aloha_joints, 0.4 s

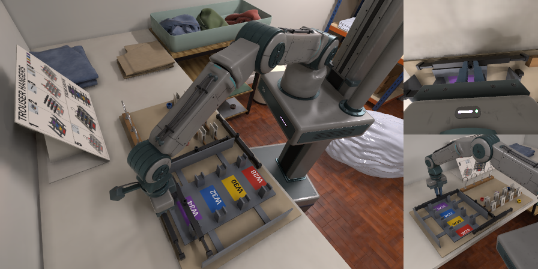R joints -31 66 2 53 -3 61 16, 642 361 49, 0 -1 -100, 29 -96 0, 13. Torso joints 521. Base. Camera 602 630 647, -16 -64 -75, -98 20 4
[-0.537, 1.156, 0.042, 0.926, -0.046, 1.068, 0.282, 0.11, 0.521, 0.000, 0.000, 0.000]

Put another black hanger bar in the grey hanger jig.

[-0.537, 1.113, 0.043, 0.933, -0.045, 1.104, 0.282, 0.00, 0.521, 0.000, 0.000, 0.000]
